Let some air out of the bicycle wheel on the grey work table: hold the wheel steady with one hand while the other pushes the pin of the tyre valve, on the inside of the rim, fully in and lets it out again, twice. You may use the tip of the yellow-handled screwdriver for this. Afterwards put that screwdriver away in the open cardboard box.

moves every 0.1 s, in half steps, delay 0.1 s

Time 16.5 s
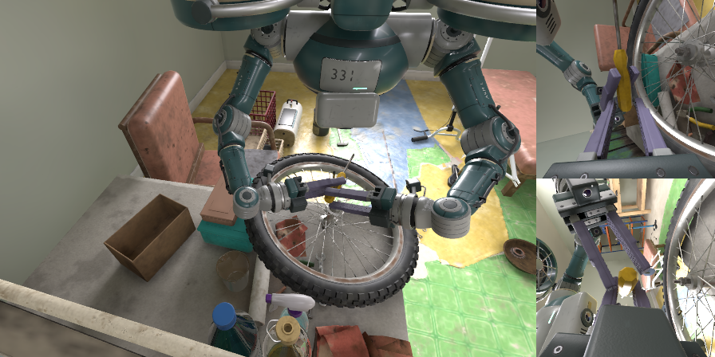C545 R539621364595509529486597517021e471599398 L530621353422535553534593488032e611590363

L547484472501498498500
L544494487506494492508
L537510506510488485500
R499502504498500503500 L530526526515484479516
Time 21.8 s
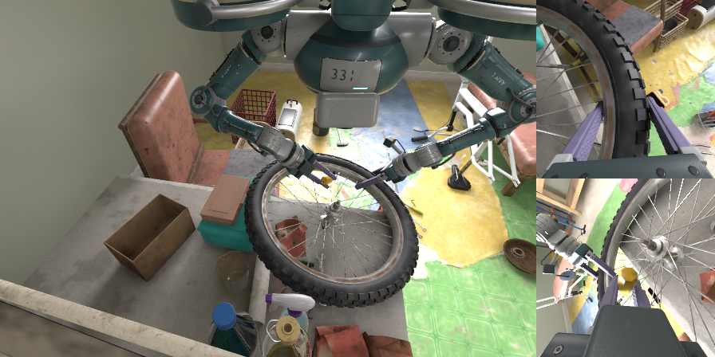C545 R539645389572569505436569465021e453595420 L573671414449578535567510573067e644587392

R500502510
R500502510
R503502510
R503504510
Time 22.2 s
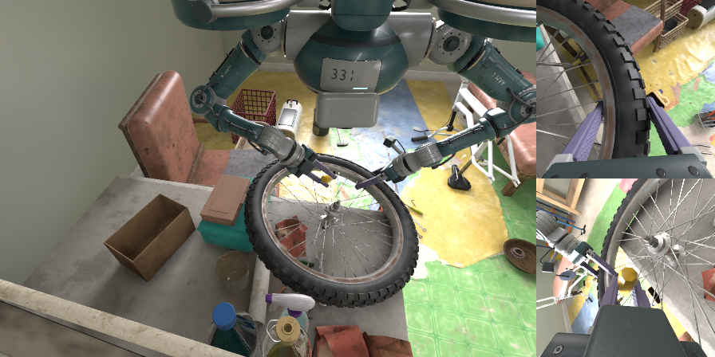C545 R540646391572569504436569465021e453595422 L573671414449579535567511573067e644587392

R502504511500498500500
R502504511
R502500511 L497498500502498501500
R500498510
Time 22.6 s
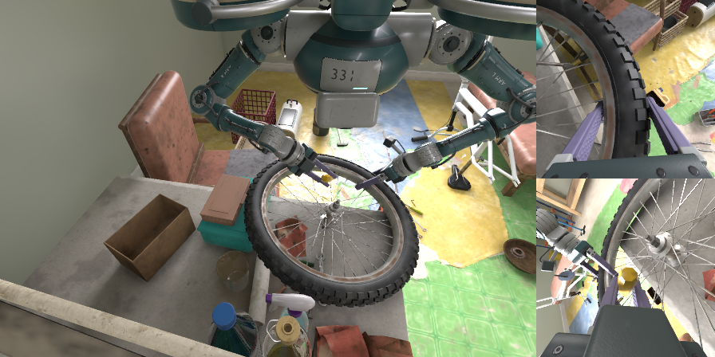C545 R540646391572569503436568464021e453596422 L573672413450579535568511573067e644587392

R499496509
hold
R501500508
hold
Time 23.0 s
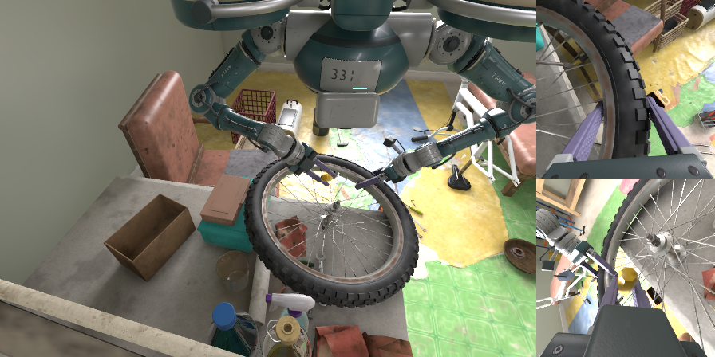C545 R540645391572569502436568464021e452595423 L573671414449579535567511573067e644587392

hold
R499500504
R500500500
R498500496
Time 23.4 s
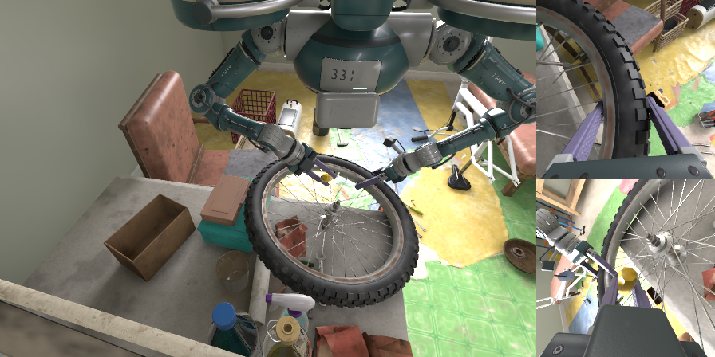C545 R539645391572569503436568464021e452595422 L573671414449578535567511573067e644587392

R499500492
R497500490
R498500489
hold
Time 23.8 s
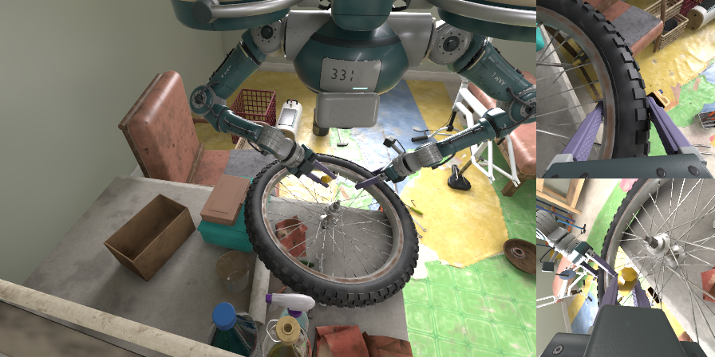C545 R539645389572569505436569465021e453595421 L573671414449578536567510573067e644587392

hold
R498500499
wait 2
R500498503
R501498508
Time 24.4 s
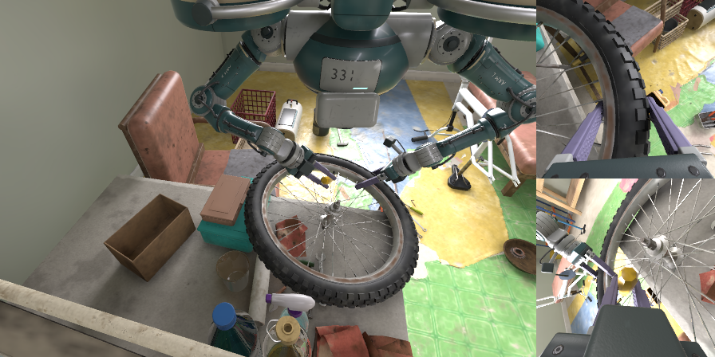C545 R539645389572569505436569465021e453595421 L573671414449578536567510573067e644587392

R503500510
R503502510
R501502508
R503504510
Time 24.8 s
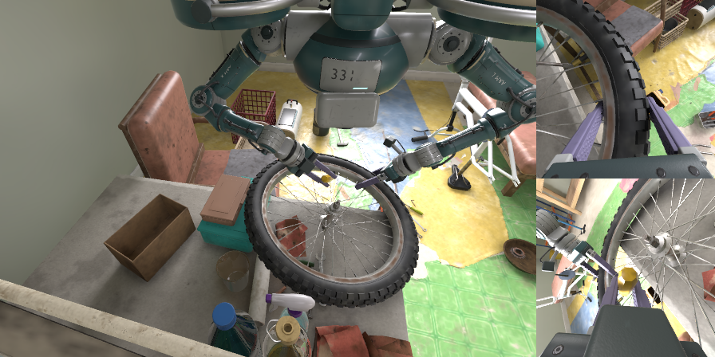C545 R540645391572569504436568464021e453595422 L573672414449579535567511573067e644587392

R503504510
R502504511
R500500510
R500496510
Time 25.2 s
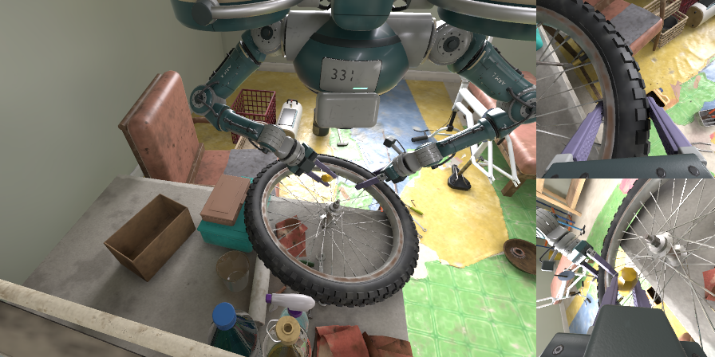C545 R540646391572569503436568464021e453596422 L573672413450579535568511573067e644587392

hold
hold
R501500508
hold
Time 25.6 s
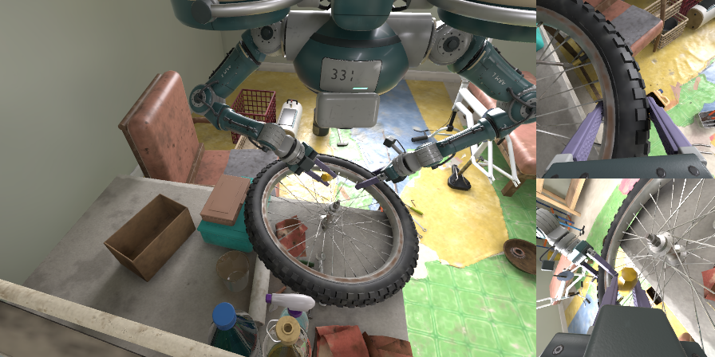C545 R540645391572570502436567464021e452595423 L573671414449579535567511573067e644587392

hold
R500500503
R500500497
R497498490
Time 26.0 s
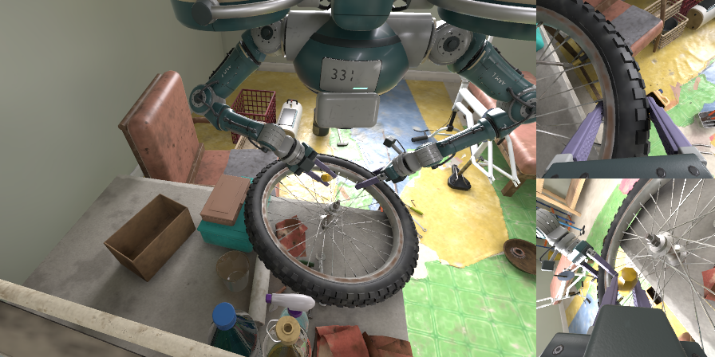C545 R540645391572569503436568464021e452595423 L573671414449578535567511573067e644587392

R495496482
R488486472
R480472462
R466462461498492503500
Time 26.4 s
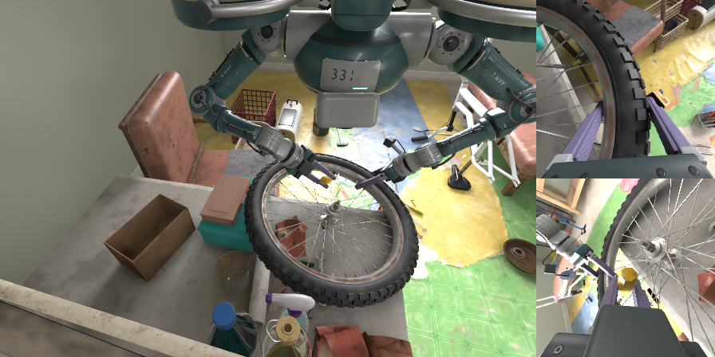C545 R537642386572569505436569465021e452594419 L573671414449578536567510573067e644587392

R455458471495482507500
R443456480496472509500
R435454484495466511500 L500500497498500499513
R432450486494462513500
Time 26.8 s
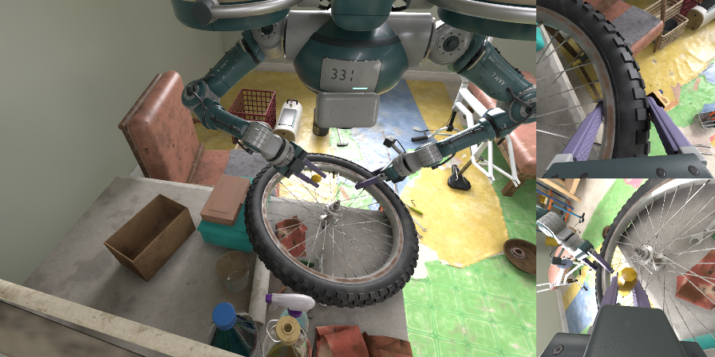C545 R528635381567573513439564454021e450589415 L573671414449578535567510573067e644587392

R429450487494460513500
R429452487495462514500
R432454486495462514500 L502500497
R430456488494462513500
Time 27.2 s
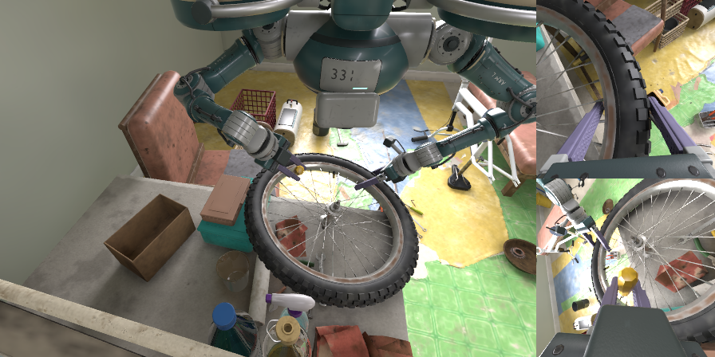C545 R512623378553580528450556434021e449580407 L573671413449579535567511573080e644586392

R430462488494462513500
R429472489491464513500
R429480489491464513500e496466485 L501498498
R431492490489464512500e491458491 L509486494
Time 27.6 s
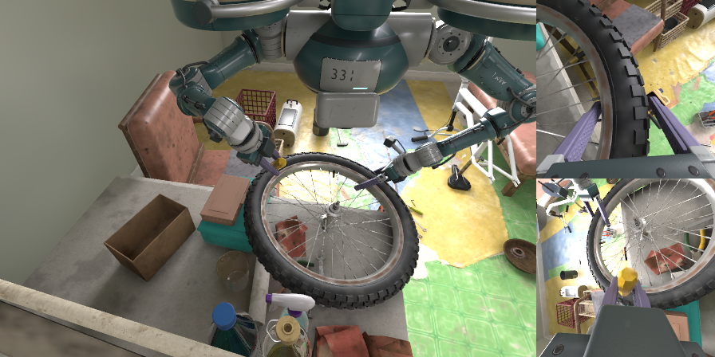C545 R497617376538586535465548419021e448574403 L573671413449579535567511573080e644586392

R431500490486464512500e489464502 L519470487
R431508493485466514500e490476508 L529454479
R433516494484466513500e489480512 L536446477
R433520494484464513500e487478515 L537444475
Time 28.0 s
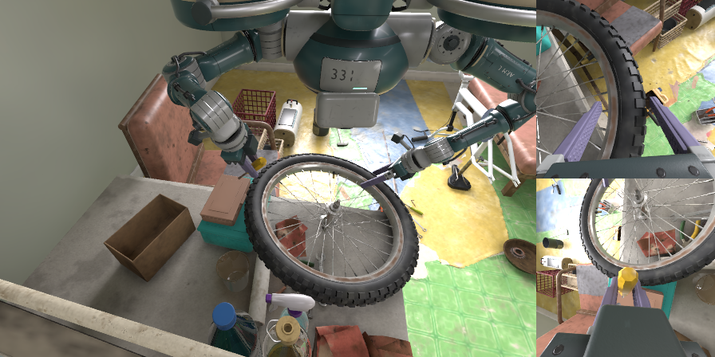C545 R483618374522592533483537409021e446568404 L578663409449579535567511573080e649577392

R431522493484464513500 L534446475
R431522493482466512500 L528456481
R434522493483466510500 L519468487
R433522494484466513500 L509482494
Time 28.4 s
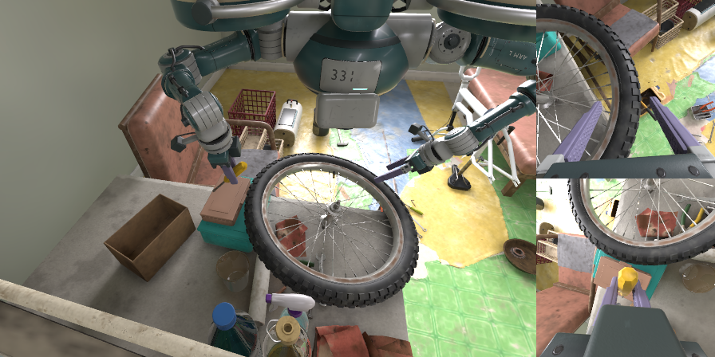C545 R469623373507597525504525403021e443566409 L585654405449579535567511573080e652566394

R434522493484466513500
R434520493482466512500
R434520493482464512500
R433520492484464513500
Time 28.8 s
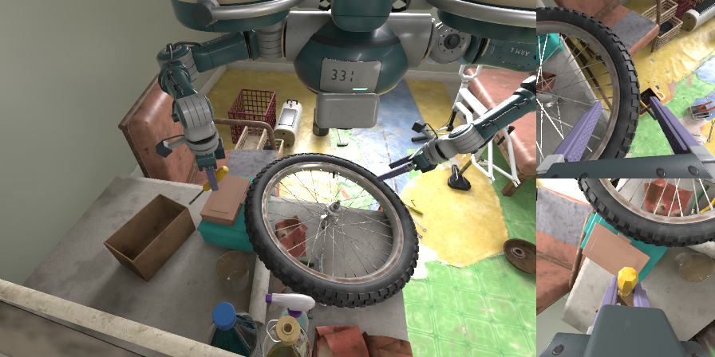C545 R455627371494599513527514405021e441566416 L585653405449579535567511573080e652565394

R435520491484466513500
R435520491482466512500
R434520493482466512500
R435520491483466510500
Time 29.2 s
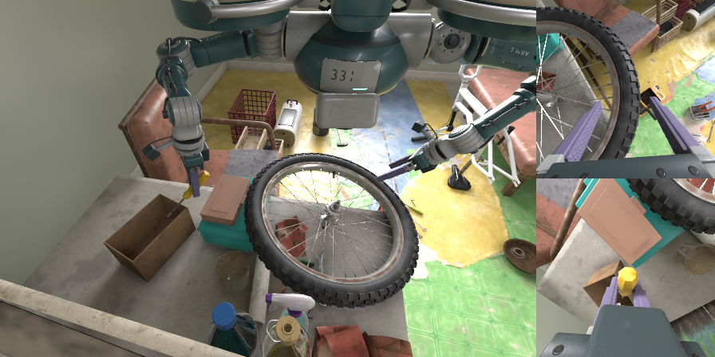C545 R444631370485599500546507411021e439565422 L585653405449579535567511573080e652565394

R435520491485466511500
R435518491484464513500
R438518491482466512500
R438518491482466512500
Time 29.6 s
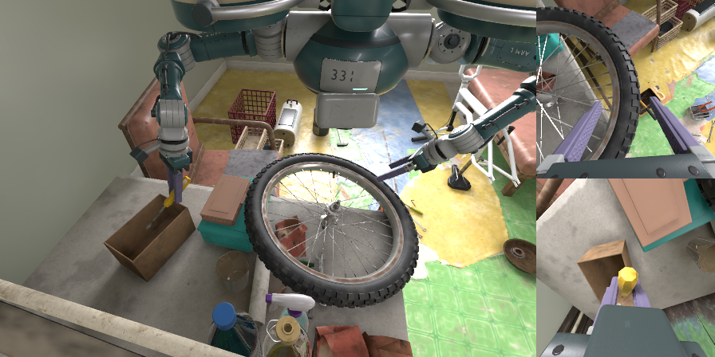C545 R429636368479596482568501427021e438564432 L585653405449579535567511573080e652565394

R438518491482466512500
R443516491485466511500
R447514492486470510500
R459512493489478509500
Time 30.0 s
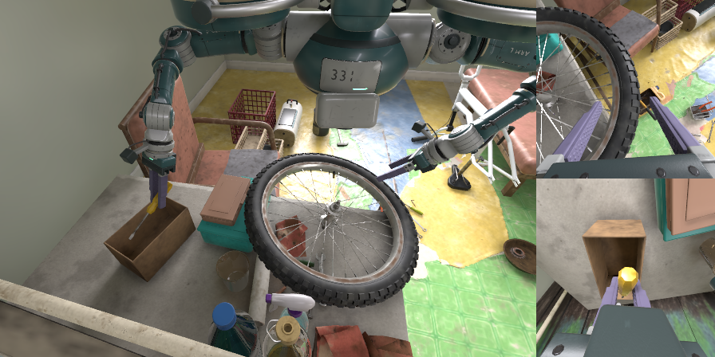C545 R417639366478592466583500444021e438563437 L585653405449579535567511573080e652565394

R471508496491484506500
R487504498
R496500499
hold
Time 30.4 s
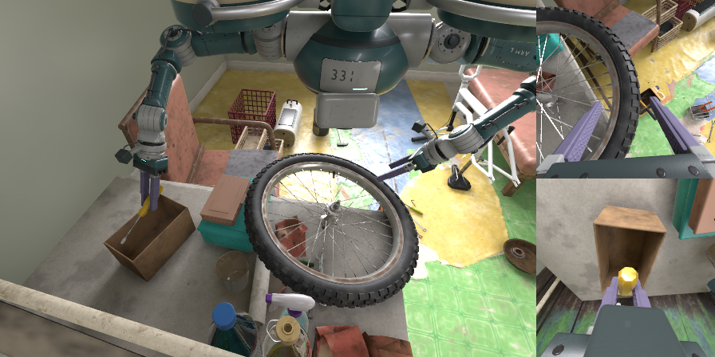C545 R413640365478590461587500451021e438563437 L585653405449579535567511573080e652565394

hold
R498522499
R497546498
R498570499499500502500
R498580499
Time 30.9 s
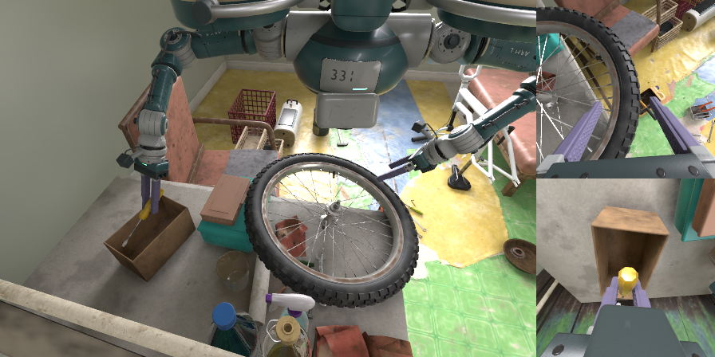C545 R413645365478590461587500451021e438565436 L585653405449579535567511573080e652565394

R498582499
R498580499
R500566500
R500550500
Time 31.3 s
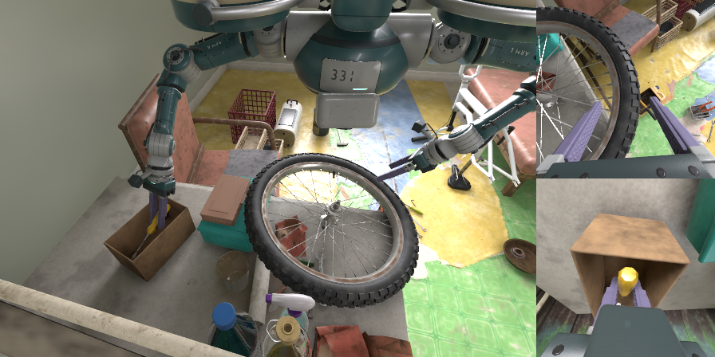C545 R412663365478589461587500451021e440575428 L585653405449579535567511573080e652565394

R499534502
R499526502
R500514500
hold
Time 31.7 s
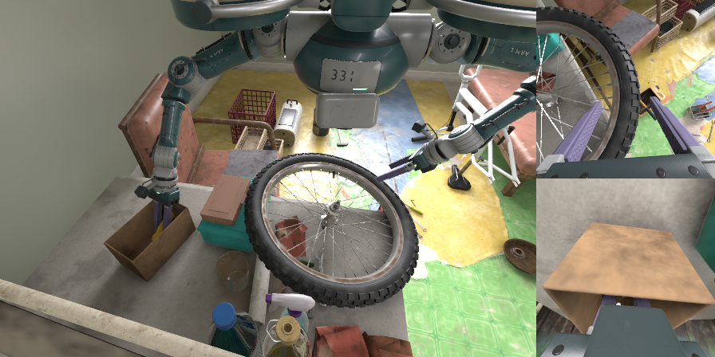C545 R412671365478589461587500451021e442579425 L585653405449579535567511573080e652565394

hold
hold
R500500500500500500510
R500500500500500500509
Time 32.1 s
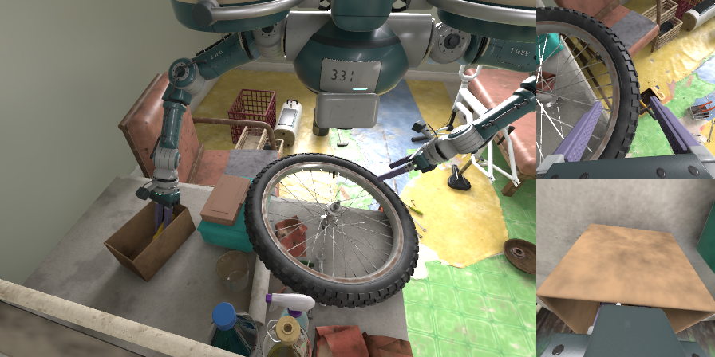C545 R413671365478589461587500451021e442579425 L585653405449579535567511573080e652565394

hold
hold
R500494500
R500480500
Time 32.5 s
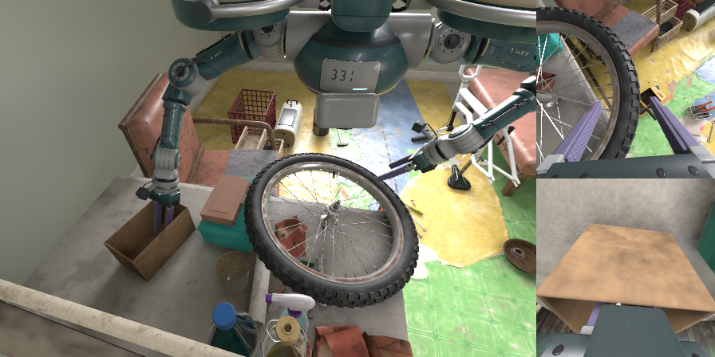C545 R413670365478589461587500451030e442578425 L585653405449579535567511573080e652565394

R498468499
R498462499
R500452500
R502436501
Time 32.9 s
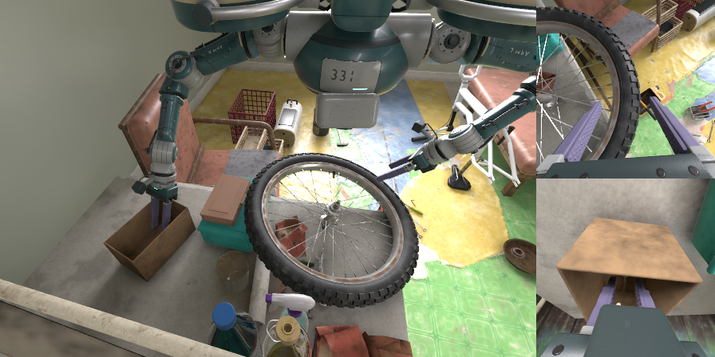C545 R412663365477589461587500451030e440574429 L585653405449579535567511573080e652565394

R502422501500500500510
R502418504
R506414509501500498538
R508410516
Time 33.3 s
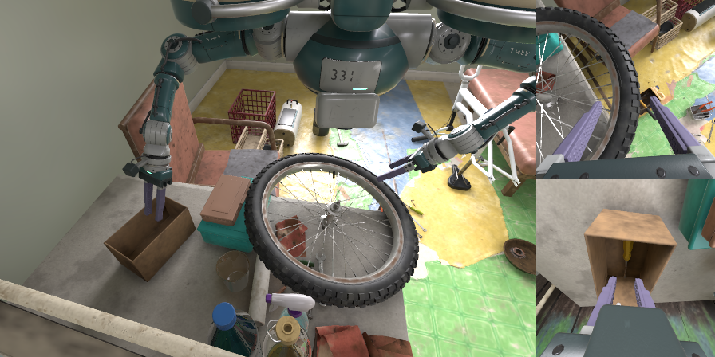C545 R413646366477589461587500450034e438565436 L585653405449579535567511573080e652565394

R510422517500500500540
R508440513500500500537
R506466509
R502484504
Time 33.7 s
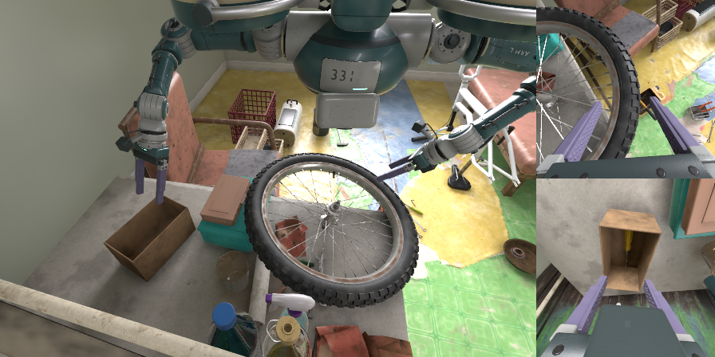C545 R415633369477589461587500450070e438559443 L585653405449579535567511573080e652565394

hold
hold
hold
hold
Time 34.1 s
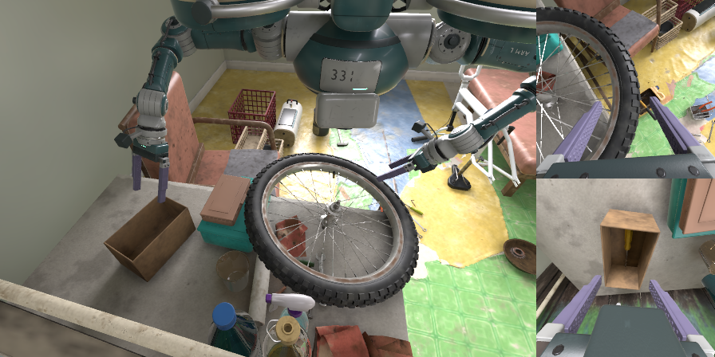C545 R415632369478589461587500450080e438558443 L585653405449579535567511573080e652565394

hold
hold
hold
hold
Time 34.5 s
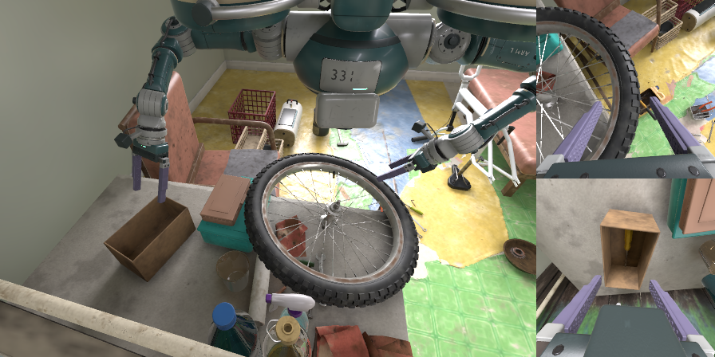C545 R415632369478589461587500450080e438559443 L585653405449579535567511573080e652565394

hold
hold
hold
hold
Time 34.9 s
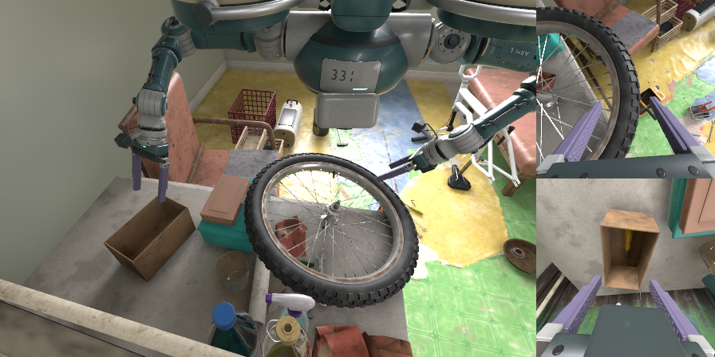C545 R415632369478589461587500450080e438559443 L585653405449579535567511573080e652565394

done
